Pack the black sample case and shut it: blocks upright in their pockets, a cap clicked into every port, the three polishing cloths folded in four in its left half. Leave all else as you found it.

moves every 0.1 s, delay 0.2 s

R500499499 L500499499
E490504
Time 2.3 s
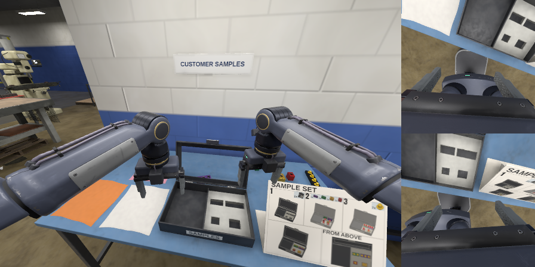C527 R550591333500600500599500511110e577544260 L471591323500600500599500511110e429542258 E494527

E465513
E432526
E401538
E382545
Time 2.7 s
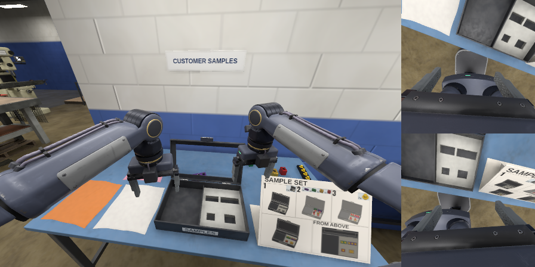C529 R537590338500600500597500523110e573542270 L460590319500600500597500523110e426541249 E487529

E381546
E399539
E432526
hold
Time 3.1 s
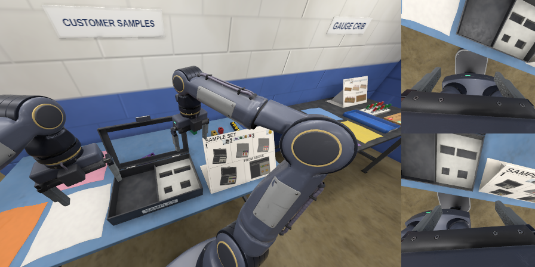C540 R480585343500600500575500566110e544538300 L421586290500600500575500566110e424537212 E458540

hold
hold
hold
hold
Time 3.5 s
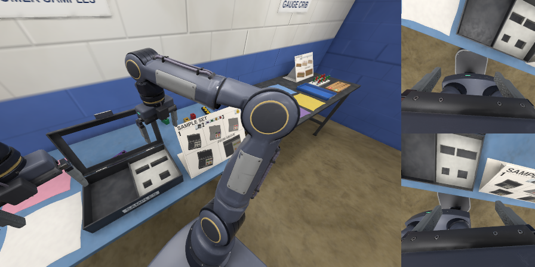C543 R466584340500600500566500575110e534537305 L414585280500600500566500575110e426536203 E451543

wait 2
R501497499 L501497499
R501490499e500491500 L501490499e500491500
R500481498e500482500 L500482499e500482500
R500475498e499478500 L500476499e500478500
R500476499e499480501 L501475498e500479500
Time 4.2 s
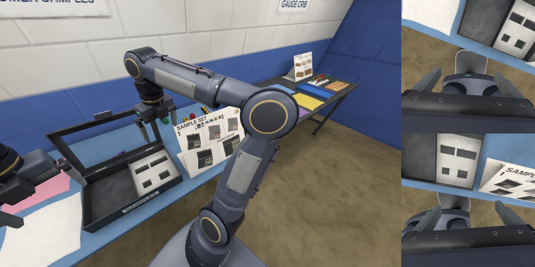C543 R466584340500600500566500575110e534536305 L414584280500600500566500575110e426534203 E451543

R501478499e500480501 L501477499e500480500
R501478499e500479500 L501478499e500479500
R501479499e500479500 L500479499e500479500
R500481499e500479500 L500481499e500479500
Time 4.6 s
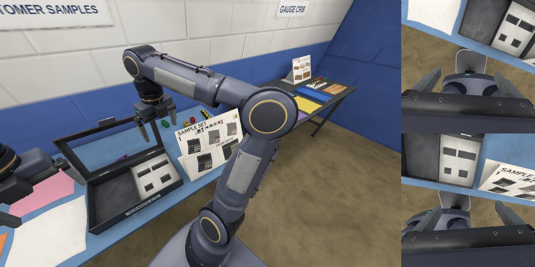C543 R466583340500600500566500575110e534536305 L414583280500600500566500575110e426535203 E451543

R501487499e501480500 L501487499e500481499
hold
hold
hold
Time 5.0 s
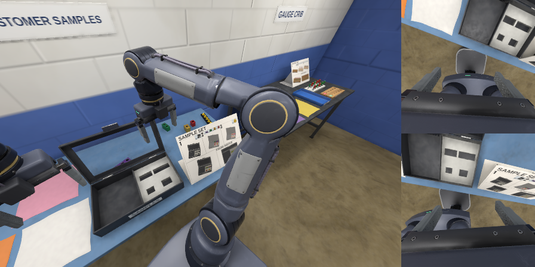C543 R466584340500600500566500575110e535537305 L414585280500600500566500575110e426536203 E451543

R500498499
hold
B501500498
B509502487
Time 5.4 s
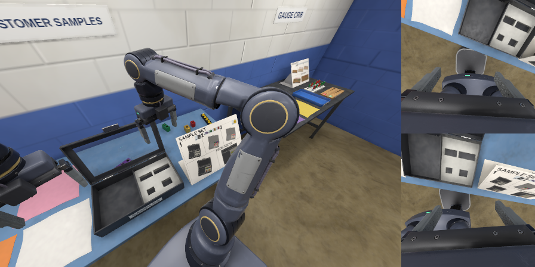C543 R465584340500600500566500575110e534537305 L414585280500600500566500575110e426536203 E451543

L500499499 B520505470
B531506454
B539507443
B542508438
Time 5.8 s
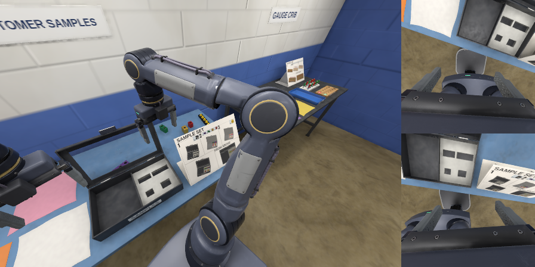C543 R465584340500600500566500575110e533537306 L414585280500600500566500575110e423536206 E451543

B538507443
B532506451
B521504468
B510502486
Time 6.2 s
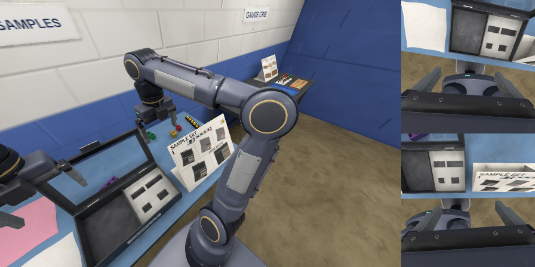C543 R466584340500600500566500575110e535537305 L414585280500600500566500575110e425536205 E451543

hold
hold
hold
hold
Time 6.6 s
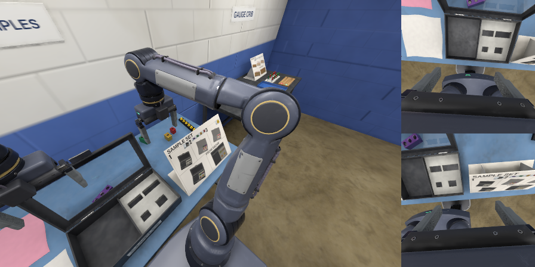C543 R466584340500600500566500575110e535537305 L415585280500600500566500575110e426536203 E451543

hold
hold
hold
E508501
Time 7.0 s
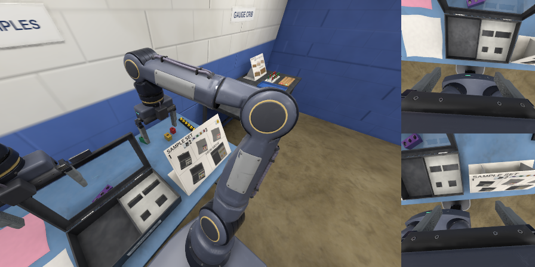C543 R465584340500600500566500575110e535537305 L414585280500600500566500575110e426536203 E451543

E531504
E563507
E596511
E620514
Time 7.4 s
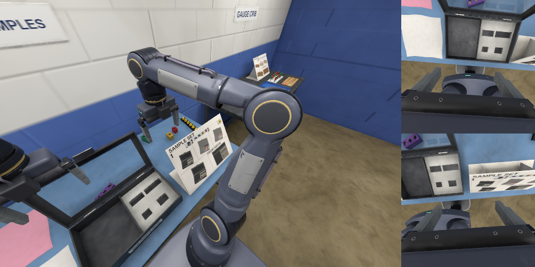C543 R473584342500600500571500570110e540537303 L418585286500600500571500571110e425536208 E455543

E629515
E622514
E599512
E563508
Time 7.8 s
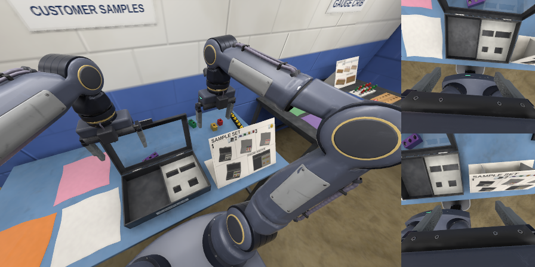C547 R531583343500600500596500528110e570536276 L455584319500600500596500528110e424534248 E484547

hold
hold
hold
hold
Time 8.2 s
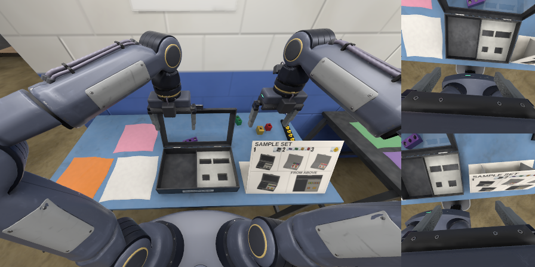C549 R561582331500600500600500500110e581535256 L482583329500600500600500501110e433534269 E500549

hold
hold
L496501500499498499460
L492502502497496498460
L485503504495493497460
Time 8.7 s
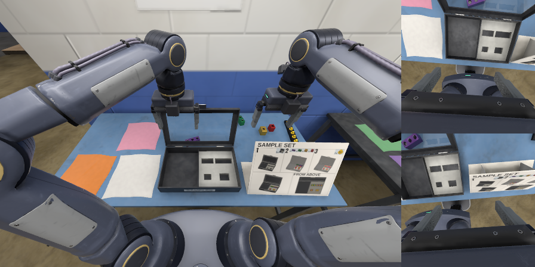C549 R562582330500600500600500500110e581535255 L482583329500600499600500501110e433534269 E500549

L480504505493490495500
L476505506492488494460
L475505507491487494473
L474506508491487494500
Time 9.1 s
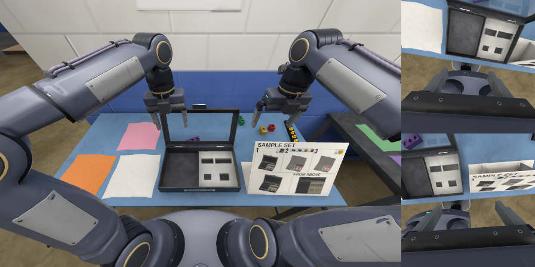C549 R562582330500600500600500500110e581535255 L474585332508599490599494515067e431534270 E500549

L475506508491487494500
L475505507491487494500
L475505508491487494500
L475506508491487494500
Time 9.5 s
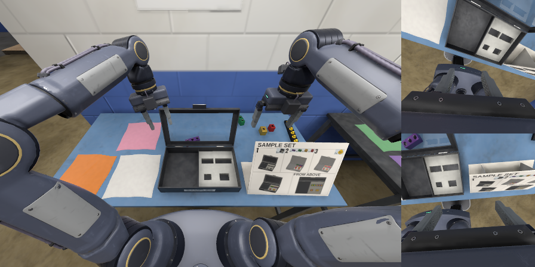C549 R562582330500600500600500500110e581535255 L463588336520596479593488536055e429535273 E500549

L475505508491487494500
L474505508491487494500
L475505509491487494500
L475505509491487494500
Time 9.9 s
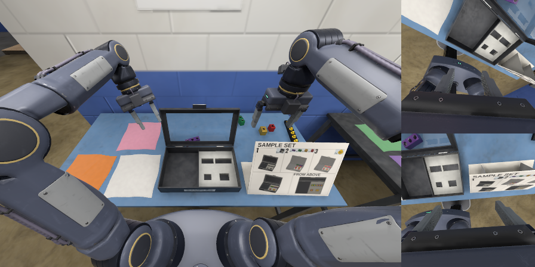C549 R562582330500600500600500500110e581535255 L452590340534590471583486555055e427538278 E500549

L475505509491487494500
L476505508491487494500
L476505509491487494500
L478506511491487494500
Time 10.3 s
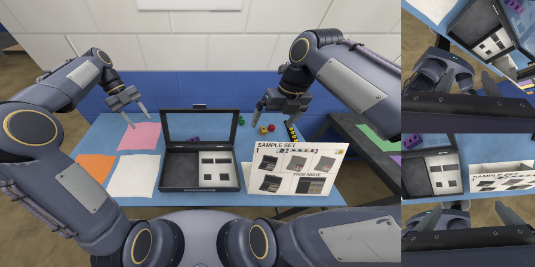C549 R562582330500600500600500500110e581535255 L442592344548581468569488572055e424542286 E500549

L483507513491487494500e481519518
L490509516491487494500e474523517
L495511519491487494500e477524518
L501513523491487494500e486523522
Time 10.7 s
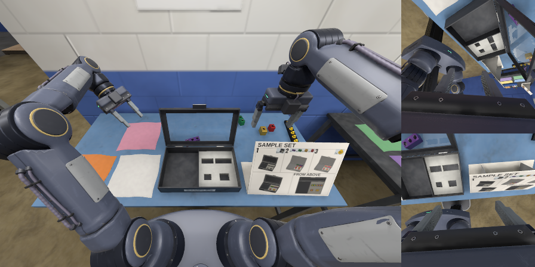C549 R562582330500600500600500500110e581535255 L434596352563571468550494586055e417549293 E500549

L505514526491487494500
L506514527491487494500
L506514526491487494500
L506514525492487494500
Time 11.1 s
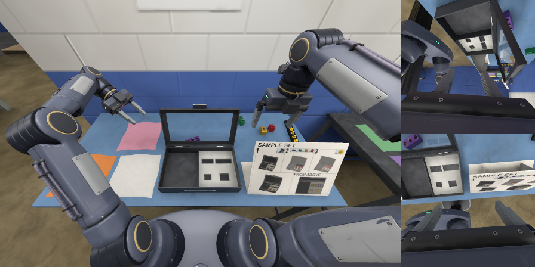C549 R562582330500600500600500500110e581535255 L435602362574561471534503594055e412560303 E500549

L506514526492487494500
L505515527491486493500
L505515526491487494500
L505513525492487494500
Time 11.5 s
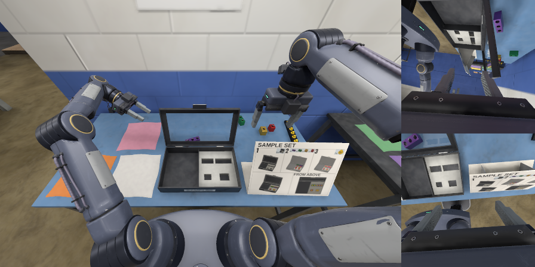C549 R562582330500600500600500500110e581535255 L437608374584550479516513598055e411570311 E500549

L505512523493488495500
L503509516495491496500
L503505510496495497500
L502501504
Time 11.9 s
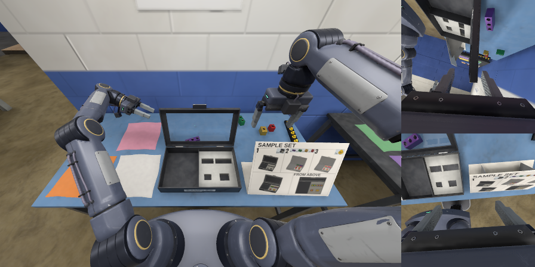C549 R562582330500600500600500500110e581535255 L439614384590542489501524597055e410579316 E500549

L501500501500499500500
hold
hold
hold
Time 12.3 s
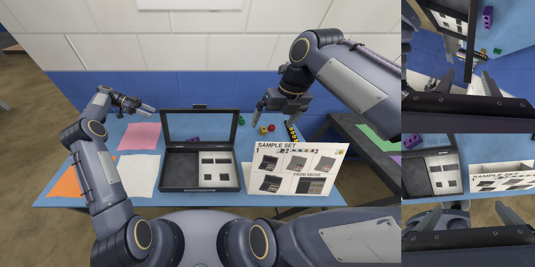C549 R562582330500600500600500500110e581535255 L439614385591541490500525597055e410580317 E500549

hold
L501499498
hold
L501499498
L501499498
hold
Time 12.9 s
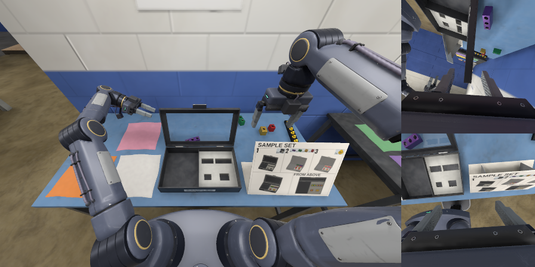C549 R562582330500600500600500500110e581535255 L439614385591541490499525597055e410580317 E500549

hold
L505501498500500500495
L510503498
L517506497
L522509497
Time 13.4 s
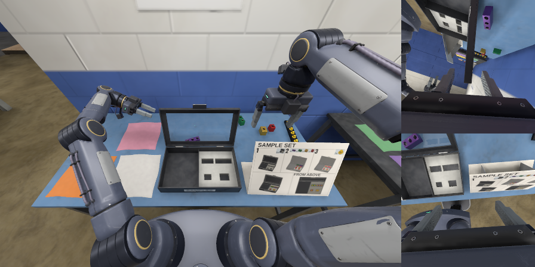C549 R562582330500600500600500500110e581535255 L441615385591541490499525597055e411578316 E500549

L524510497
L524510497499500500477
L521508497
L515506498
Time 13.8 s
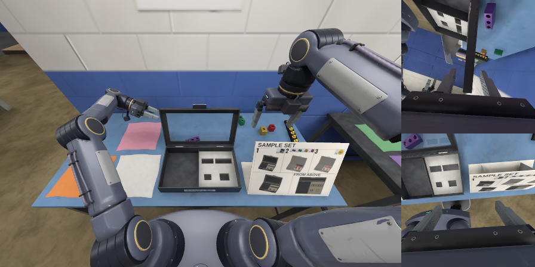C549 R562582330500600500600500500110e581535255 L450619384591541490500525597043e413575316 E500549

L511504498
L507502498
hold
hold
